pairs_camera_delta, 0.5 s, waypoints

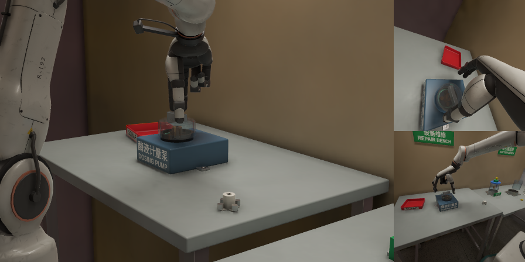R -43 -53 1453, 0 98 22, -6 -22 97, 128, tips 23 -9 177, 34 140 178, 9 140 178, -14 57 94, -30 55 85. Camera 408, 0 -97 -23

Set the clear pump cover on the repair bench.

position x=-8 y=+5 z=-21 rotation rx=-0.2 ry=-0.2 rz=-0.2 grip=-2 thumb thumb_x=-2 thumb_y=+2 thumb_z=+0 index index_x=+0 index_y=+0 index_z=+0 middle middle_x=+0 middle_y=+0 middle_z=+0 ring ring_x=+0 ring_y=+0 ring_z=+0 little little_x=-1 little_y=+1 little_z=-2
